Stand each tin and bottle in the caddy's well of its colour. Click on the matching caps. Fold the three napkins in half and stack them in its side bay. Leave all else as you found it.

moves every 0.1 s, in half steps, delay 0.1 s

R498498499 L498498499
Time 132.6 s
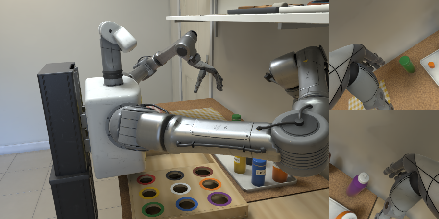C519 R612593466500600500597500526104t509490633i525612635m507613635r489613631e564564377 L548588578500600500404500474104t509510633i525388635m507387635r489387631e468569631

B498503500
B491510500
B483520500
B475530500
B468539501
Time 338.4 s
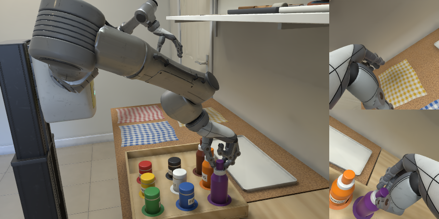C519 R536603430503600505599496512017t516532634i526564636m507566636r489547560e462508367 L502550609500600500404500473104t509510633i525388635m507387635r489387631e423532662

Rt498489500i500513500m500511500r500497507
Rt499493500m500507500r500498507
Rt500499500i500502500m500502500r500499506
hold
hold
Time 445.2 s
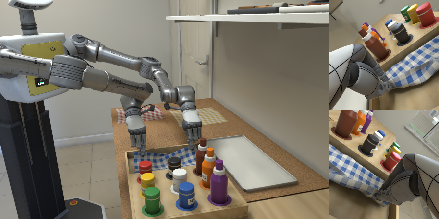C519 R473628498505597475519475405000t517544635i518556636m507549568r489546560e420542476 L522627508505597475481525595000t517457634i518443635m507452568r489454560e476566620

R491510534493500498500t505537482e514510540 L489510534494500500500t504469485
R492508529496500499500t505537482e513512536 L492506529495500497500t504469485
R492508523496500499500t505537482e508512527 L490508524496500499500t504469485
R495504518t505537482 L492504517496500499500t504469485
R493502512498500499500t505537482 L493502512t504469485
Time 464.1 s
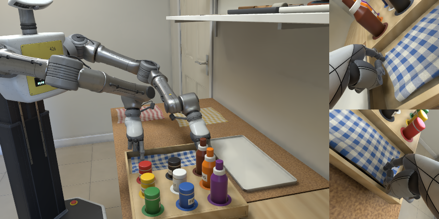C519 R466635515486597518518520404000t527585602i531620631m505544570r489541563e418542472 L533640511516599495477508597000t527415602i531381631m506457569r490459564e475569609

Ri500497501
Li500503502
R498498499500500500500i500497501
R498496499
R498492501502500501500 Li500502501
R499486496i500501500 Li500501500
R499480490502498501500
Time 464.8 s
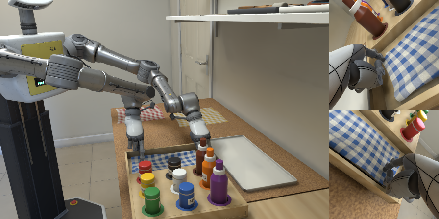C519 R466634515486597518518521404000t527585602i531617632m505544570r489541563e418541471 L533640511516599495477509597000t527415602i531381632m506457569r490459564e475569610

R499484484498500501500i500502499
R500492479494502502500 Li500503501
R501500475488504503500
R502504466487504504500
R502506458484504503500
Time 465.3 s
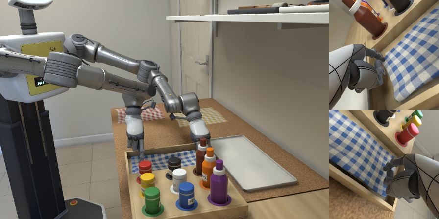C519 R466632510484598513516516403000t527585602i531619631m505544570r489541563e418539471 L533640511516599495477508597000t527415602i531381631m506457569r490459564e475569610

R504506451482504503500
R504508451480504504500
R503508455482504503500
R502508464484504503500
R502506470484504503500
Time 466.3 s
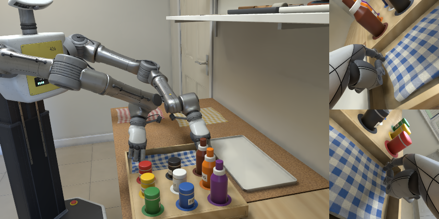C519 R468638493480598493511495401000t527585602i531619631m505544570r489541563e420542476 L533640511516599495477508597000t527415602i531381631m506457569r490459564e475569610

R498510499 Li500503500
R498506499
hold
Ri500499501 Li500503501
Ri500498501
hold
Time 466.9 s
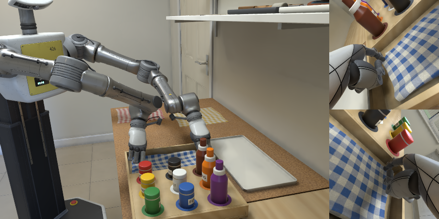C519 R468639493480598492510493401000t527585602i531620631m505544570r489541563e420544477 L533640511516599495477508597000t527415602i531382630m506457569r490459564e475569609

Lm500500499
R498500501i501497501 L498502501i500503502
L498504501
Li500505502
Li500503501
R496502501
R493502504i500497501 L496504499
R492500507
R492500509i500495502 L493506498i500502501
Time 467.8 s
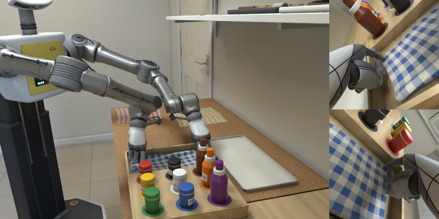C519 R468639493480598491510493401000t527585602i532620630m505544570r489541563e420544477 L533640511516599495477509597000t527415602i531382631m506457569r490459564e474569609

R490502509 L493506498
R488502510 L493504496
R486502510 L493504496
R487502512i498495502 L491506497i501502501
R487502512 L491506497
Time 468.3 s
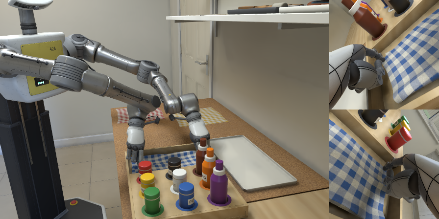C519 R466639495480598491510493401000t527585602i532620631m505544570r489541563e420543477 L532640510516599495477509597000t527415602i530382631m506457569r490459564e474569609

R487502512
R486504510 L493504498
R488504510 L493506498
R488502510 L493506498
R490502507 L494506500
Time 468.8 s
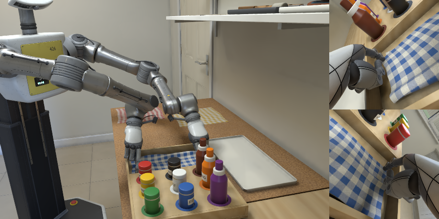C519 R464639498480598491510493401000t527585602i532619631m505544570r489541563e421543477 L531640509516599495477509597000t527415602i531381631m506457569r490459564e474570609

Ri498495502
Li500504501
R496504501i498494502
Ri497494502
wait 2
L496504501504498501500
Li500505502
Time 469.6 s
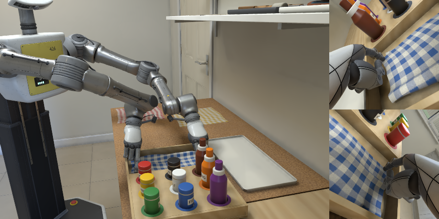C519 R463639499480598491510493401000t527585602i531619631m505544570r489541563e421543478 L530640508516599494477509597000t527415602i531381631m506457569r490459564e474570609

hold
hold
Ri499494502
hold
hold
Li499505502
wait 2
L499506502
R496500501 L499504502
R496496501i499495502 L499498502
R496488499 L498490501
R496480499 L498480501i498504502
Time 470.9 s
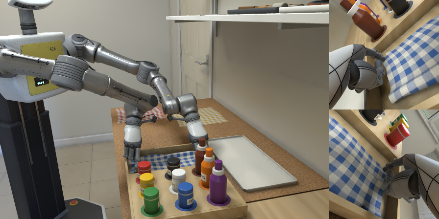C519 R463639499480598491510493401000t527585602i531616632m505544570r489541563e421543478 L530640508515599495477509597000t527415602i532382631m506457569r490459564e474570609

R496470501i500501499 L497468503
R497462505500500500500i501504498 L495456504i500498499
R500456506499500498500i501505498 L492450509500500500500i501496498
R501454512498498494500 L489450514497502503500
R501452518498496492500 L485452521495502506500
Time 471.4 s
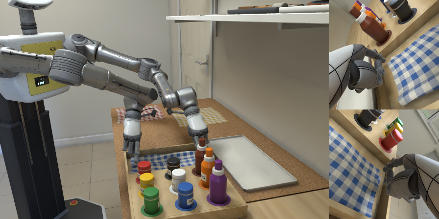C519 R463631499480598492510494401000t527585602i531617631m505544570r489541563e420537476 L530632509516599496477508597000t527415602i530384632m506457569r490459564e476566612

R504454526497494488500 L483454528494502508500
R505456530496492487500 L480458531494504508500
R503458530494492487500 L481458533494504508500
R505460530494492487500 L480460531494504508500
R504464528496494487500 L481462528494502508500
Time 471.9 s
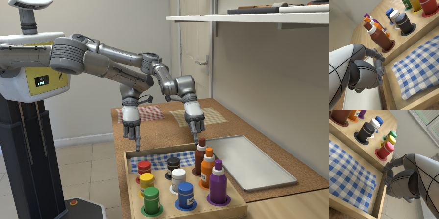C519 R465620506491599488515489402000t527585602i531619631m505544570r489541563e421528478 L526620516510599490479512597000t527415602i531382631m506457569r490459564e478561624

R503470524497494488500 L483466526494502508500e503478530
R501474518497496490500 L485472521495502506500
R500480515498496492500 L488478516497502505500
R501486510 L491484511
R500490506499498498500 L494488508499500502500
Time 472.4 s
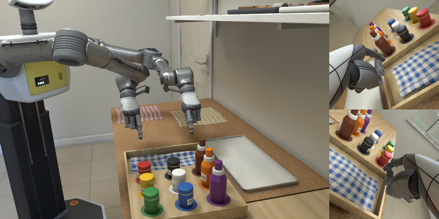C519 R466612512502599484519484403000t527585602i531618631m505544570r489541563e423523483 L522612523504599485480515597000t527415602i531382631m506457569r490459564e478555634

hold
hold
hold
Rt500499501
Rt497489513i497499501m501500500
Rt491463529i491496503m501501504r500500502
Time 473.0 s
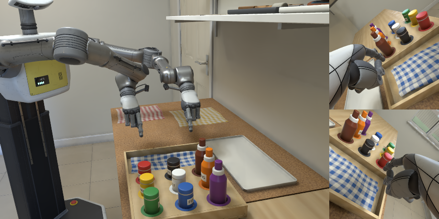C519 R467611513502599484519484403000t527585602i531619631m505544570r489541563e423522483 L522611523503599485480516597000t527415602i531382631m506457569r490459564e478555634

Rt486433533i490493504r500501505
Rt485421519i492493503m501503507r500502507
Rt490442503i493497501m501501506r500502506
Rt495469496m500502506
Rt498487497
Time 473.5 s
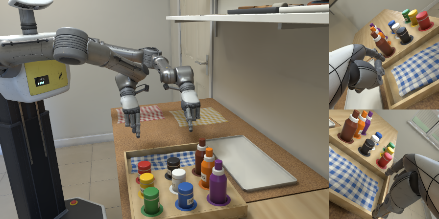C519 R467611513502599484519484403059t511503636i519612635m507546577r489543570e423522483 L522611523503599485480516597000t527415602i531382631m506457569r490459564e478555634

hold
Lt500501501
Lt497510512i496501501m500500501
Lt490541531i491503502m501500502r500500502
Lt486568533i490507503m501498505r500499505
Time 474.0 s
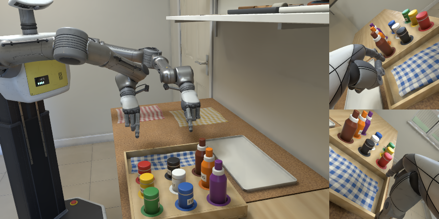C519 R467611513502599484519484403072t509490633i516611635m506547580r489543571e423522483 L522611523503599485480516597000t527417604i530382631m506457569r490459564e478555634

Lt486574520i492505503m501496508r500498506
Li494504501m500497508
Lt495530496i496501500m500498506r500498503
Lt498516496
hold
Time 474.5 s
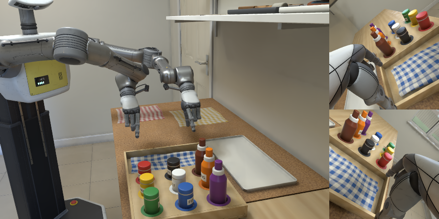C519 R467611513502599484519484403072t509490633i516611635m506547580r489543571e423522483 L522611523503599485480516597063t510500636i517388634m506453579r490457570e478555634

hold
B500500504
B500500512
B499500521
B499500531
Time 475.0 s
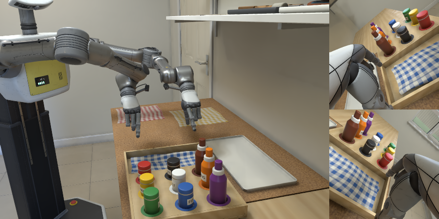C519 R468611514503599484521484403072t509490633i516611635m506547580r489543571e424522484 L522611526503599485478515596073t509510633i516388634m507453580r490456571e477555636

R496498501499500498500 B499499540
B499499548
R498498499 B499499555
B498499562
B498499569
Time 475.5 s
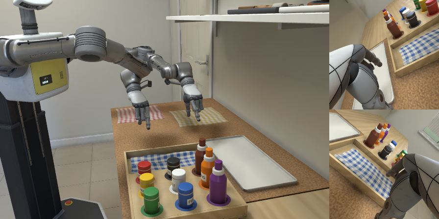C519 R475611535506599485535484408072t509490633i516611635m506547580r489543571e437522498 L527611555506599486464515592073t509510633i516388634m507453580r490456571e466555657

B498499574
B498499579
B498499581
B498499584
B498499584
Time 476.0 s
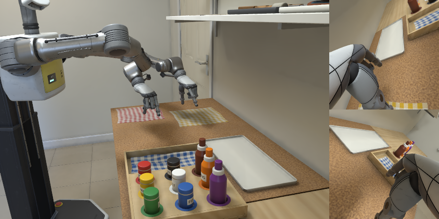C519 R480611574510599487559484421072t509490633i516611635m506547580r489543571e453522528 L525611607509599488440516578073t509510633i516388634m507453580r490456571e438555688

B498499584
B498499583
B498499581
B498499577
B498499572
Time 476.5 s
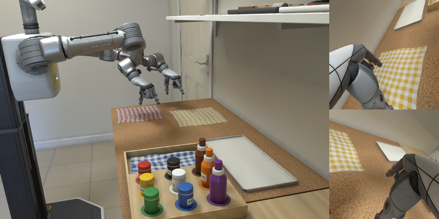C519 R473611616513599490580484442072t509490633i516611635m506547580r489543571e461522564 L506611662513599491419516557073t509510633i516388634m507453580r490456571e399555713

B498499568
B498499561
B498499553
B499500546
B499500538
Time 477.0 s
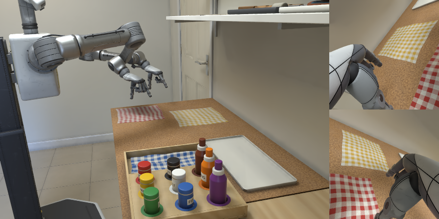C519 R459611647515599493591483463072t509490633i516611635m506547580r489543571e460522593 L480611699515599494408516536073t509510633i516388634m507453580r490456571e364555723

B499500528
B500499519
B500500509
hold
hold
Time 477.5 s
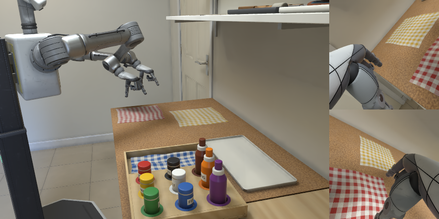C519 R452611658516599495594483471072t509490633i516611635m506547580r489543571e457522605 L468611711515599496405516527073t509510633i516388634m507453580r490456571e350555725

hold
hold
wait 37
R500500494500498500500t500502500i500499500 L496500493500498500500t500498501i500504502
R501504489501496502500t500506501i500496501m500500499 L492502488500496500500t501495501i500506502
R503506482501492502500t500515503i500487503m500500497r500501498 L489506483501494502500i500506501
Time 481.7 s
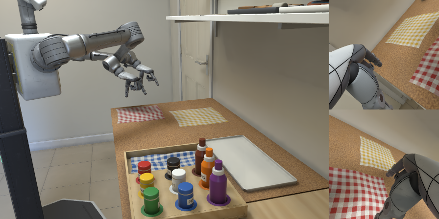C519 R452611658516599495595483472071t509491633i516609635m506547580r489543571e457522605 L468611711515599496405516527073t509510633i516389634m507453580r490456571e350555725

R504508480501490502500t500503500i500502499m501500500r500501500 L486508479501492504500t500490502i500511502m500500498r500500499
R505510476501488504500t500501499i500504498m500500501r500500501 L481510472501490504500t500499500i500501500m501500500r499500500
R505514474501488504500i500505498 L478514469501486502500t501498499i500502499m500500501
R505516469499486504500t500502499i500499498 L477516465501486504500t500500499i500500499m500500501r500500501
R506518465500482506500t500504501i500504499r500500499 L474518462500484506500t501497499i500502499
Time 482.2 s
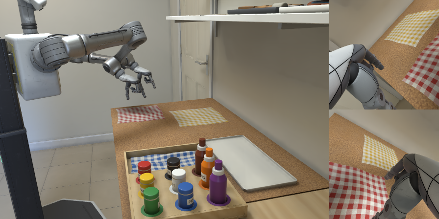C519 R453614653513599497597486480060t510498634i516601637m507547580r489543572e461522600 L464614706513599497403513519061t510502634i516398636m507453580r489456571e346559725

R507520460500482506500t500516501i500492501m500500497r500500497 L474518460499484504500t501495500i500505500
R507522460502480506500t500503500i500504499m501500500r500501500 L474520460501484504500t501494500
R507522460502480506500t500502499i500500498m500500501r500500501 L472520460502484506500t501494500i500506500
R509522460500480506500t500499499i500500498 L472518460500482506500t501495500i500505500
R508522462500480506500t501505500i500493499 L474518460499482504500t501495500i500505500
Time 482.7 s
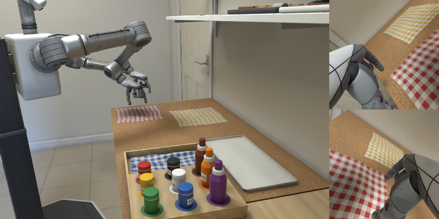C519 R455620644509600499600491498052t511506634i516601636m507547580r489544571e468522591 L457619696509600499400509504051t511495634i516404635m507453580r489456572e342568723

R508522464500478506500t501509500i500491500 L474520462501482504500t501494500i500505500
R506524471502482506500t502510500i500490500 L475520464502482506500i500505500e505526488
R505526476502486506500t502510500i500490500 L478520467500482506500t501495500i500505500
R504528478501490504500t501507500i500489500 L481524472500486506500t501496500i500505500
R503526482t500502500i500495500 L484528475501490504500t501495500i500505500
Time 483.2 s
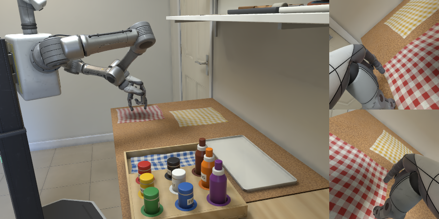C519 R456627636503600500599497515035t513517634i516588635m507547580r489543571e473523582 L450625687504600500401504487039t512488634i517412635m507453580r489456572e341576720

R501524489500498500500i500495500 L488530481t501493500i500505500
R500522494t500501500i500495500 L490530488t501492500i499505500
R499520496 L494526493t501493500i500505500
R499518496t501504500i500495500 L496522495t500499500i500505500
R499514496t501504500 L496518495t500499500i500505500
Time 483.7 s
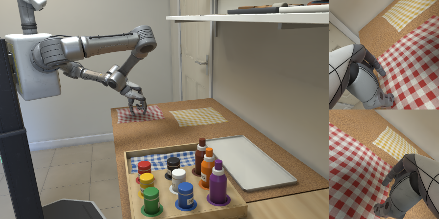C519 R457634633503600500598497517027t514520634i516579635m507547580r489543571e474527581 L447633684503600501402503483025t514478634i516420635m507453580r489456572e341582717

R499512498t501504500i500497500 L497516497t500498500i500504500
R499510498t501504500 L499512498
R499508498t500506499i500493499m500500499r500500499 L500510500t501497500
Rt501513498i502486497m500500496r500500497 Lt500497500i500505499r500500499
Rt500500501i500501500m500500501r500500501 Lt500490498i501512497m500500497r500500497
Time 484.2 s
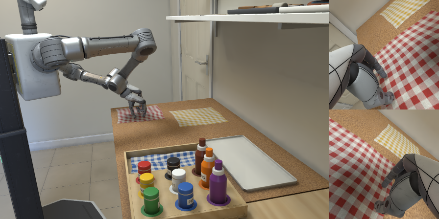C519 R457637633503600501598497517018t515526634i517574635m507547580r489543571e474530581 L447637683503600501402503483020t514475634i516425635m507453580r489456572e340585716

Rt499497501m500500502r500500501 Lt500499500i500499500m499500500r500501500
Rm500500502 Lm500500501r500500501
hold
hold
R499500498 L498500499
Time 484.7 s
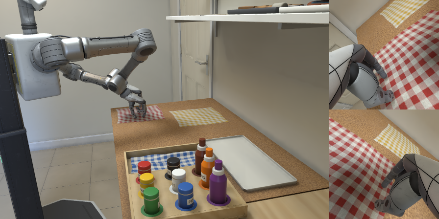C519 R457637633503600501598497517018t515527634i517575635m507547580r489543571e474530581 L447637683503600501402503483017t515473634i517426635m507453580r489457571e340585716

R498500499 L498500501
hold
hold
hold
R499504498 L499502498
R499508498 L499508498
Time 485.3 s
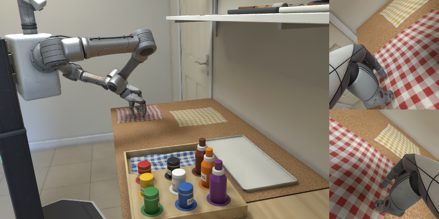C519 R457638633503600501598497517018t515527634i517575635m507547580r489543571e473530582 L447638684503600501402503483018t515473634i517425635m507453580r489456571e340585716

R499508498 L499508498
R499506498 L499506498
hold
hold
hold
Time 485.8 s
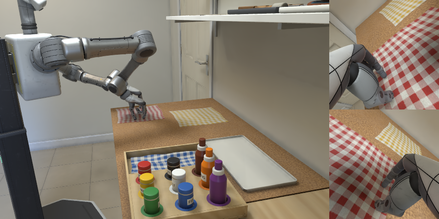C519 R457639633503600500598497517018t515527634i517575635m507547580r489543571e473532582 L447640684503600501402503483018t515473634i517425635m507453580r489456571e340586715

R499500498 L499500498
Rt500499500
R499502498 L499502498
L499504498t500500501
hold
R504502499 L501504498
R506502500 L506504498
R511502501t500499500 L508504500
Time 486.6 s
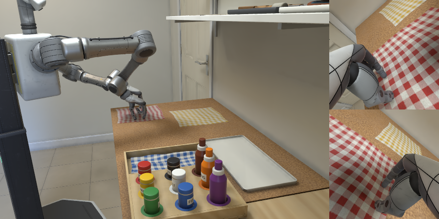C519 R457639633502600500598497517019t515526634i517575635m507547580r489543571e473532582 L448639684502600501402503483019t514474635i517425635m507453580r489456571e340586715

R513502500 L511504501
R515502500t500502500 L513504500
R515502500t501505500 L513504502t501494499
R512502499t501507500 L511504503t502491498
R510502499t501509499 L509504502t502489498
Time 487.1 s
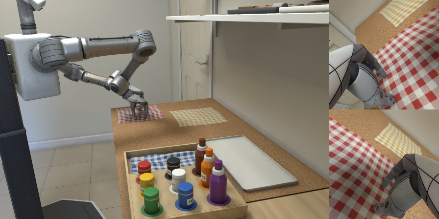C519 R460639634502600500598498517024t514521635i517575635m507547580r489543571e474532581 L450639684502600500402502483025t513480635i517425635m507453580r489456571e343586715

Rt502510499 Lt502489498
Lt502490498
Rt502509498
Rt501509498 Lt501495499i500501500
Lt500496500i500506499m500500499r500500499
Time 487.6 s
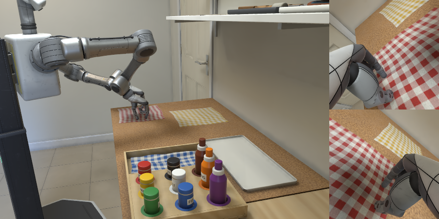C519 R461639634502600500598498517016t515528634i517575635m507547580r489543571e474531580 L451640684502600501402502483016t515472633i517425635m507453580r489456571e343586715

Rt500501500 Lt500491499i501511498m500500496r500500497
Rt499497501 Lt500489498i501512497
Rt499496501 Lt501491498i501506498m500500496r500500497
Rt499495501 Lt500496499i500501500m500500497r500500497
Rt499495501 Lt499501501i499497502m500500497r500500497
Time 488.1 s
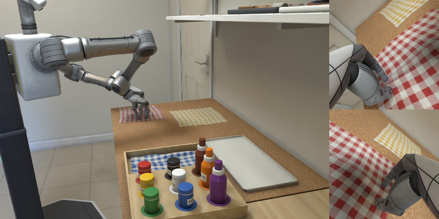C519 R461640634503600500598497517014t515531633i517575635m507547580r489543571e474531580 L451640684502600501402502483003t516464632i518437633m507453576r489456568e343586714

Rt499494501 Lt499503501i499496502m500500497r500500497
Rt499494501 Lt499502501r500499498
Rt499493501 Lm500500501r500499500
Rt499493501 Lt499502501m500500502r500500502
R499502498499500504500t499493501 L499500498499500504500t499503501i499499500m500500503r500500503
R499502498498500509500t499493501 L499500498498500509500m500500503r500501503
